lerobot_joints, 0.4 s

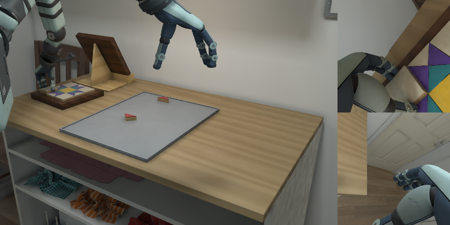R joints 157 46 55 109 72 -16 -31, 480 -250 337, 0 0 -100, 100 0 0, 81, tips 13 -10 103, 18 89 104, 3 90 105, -11 90 102. L joints 144 35 -48 116 24 -2 65, 191 602 44, 4 -5 -100, 57 -82 6, 50, tips 13 -6 105, 20 -69 106, 6 -68 105, -8 -35 48. Torso joints 686. Base. Camera 267 -853 499, 27 88 -38, 96 -29 0
{"right_j1.pos": 157.3, "right_j2.pos": 46.1, "right_j3.pos": 55.0, "right_j4.pos": 108.6, "right_j5.pos": 71.9, "right_j6.pos": -15.6, "right_j7.pos": -31.4, "right_grip.pos": 100, "right_thumb_x.pos": 12.5, "right_thumb_y.pos": -10.3, "right_thumb_z.pos": 103.3, "right_index_x.pos": 17.7, "right_index_y.pos": 89.0, "right_index_z.pos": 104.3, "right_middle_x.pos": 3.3, "right_middle_y.pos": 89.6, "right_middle_z.pos": 105.3, "right_ring_x.pos": -10.6, "right_ring_y.pos": 89.9, "right_ring_z.pos": 102.2, "left_j1.pos": 143.7, "left_j2.pos": 35.4, "left_j3.pos": -47.7, "left_j4.pos": 116.0, "left_j5.pos": 23.9, "left_j6.pos": -2.0, "left_j7.pos": 65.4, "left_grip.pos": 62, "left_thumb_x.pos": 12.9, "left_thumb_y.pos": -6.4, "left_thumb_z.pos": 104.8, "left_index_x.pos": 20.1, "left_index_y.pos": -68.8, "left_index_z.pos": 105.6, "left_middle_x.pos": 5.6, "left_middle_y.pos": -68.4, "left_middle_z.pos": 105.4, "left_ring_x.pos": -8.2, "left_ring_y.pos": -34.9, "left_ring_z.pos": 48.3, "t1.pos": 686.4, "forward.pos": 0.0, "left.pos": 0.0, "turn_left.pos": 0.0}

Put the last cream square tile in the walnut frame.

{"right_j1.pos": 157.3, "right_j2.pos": 46.1, "right_j3.pos": 55.0, "right_j4.pos": 108.5, "right_j5.pos": 71.9, "right_j6.pos": -15.6, "right_j7.pos": -31.4, "right_grip.pos": 100, "right_thumb_x.pos": 12.5, "right_thumb_y.pos": -10.3, "right_thumb_z.pos": 103.3, "right_index_x.pos": 17.8, "right_index_y.pos": 89.0, "right_index_z.pos": 104.3, "right_middle_x.pos": 3.3, "right_middle_y.pos": 89.6, "right_middle_z.pos": 105.3, "right_ring_x.pos": -10.6, "right_ring_y.pos": 89.9, "right_ring_z.pos": 102.2, "left_j1.pos": 145.9, "left_j2.pos": 36.7, "left_j3.pos": -49.9, "left_j4.pos": 115.0, "left_j5.pos": 21.5, "left_j6.pos": -3.5, "left_j7.pos": 62.8, "left_grip.pos": 65, "left_thumb_x.pos": 12.8, "left_thumb_y.pos": -5.3, "left_thumb_z.pos": 104.8, "left_index_x.pos": 20.1, "left_index_y.pos": -69.8, "left_index_z.pos": 105.6, "left_middle_x.pos": 5.6, "left_middle_y.pos": -69.5, "left_middle_z.pos": 105.4, "left_ring_x.pos": -8.2, "left_ring_y.pos": -34.3, "left_ring_z.pos": 48.3, "t1.pos": 686.4, "forward.pos": 0.0, "left.pos": 0.0, "turn_left.pos": 0.0}
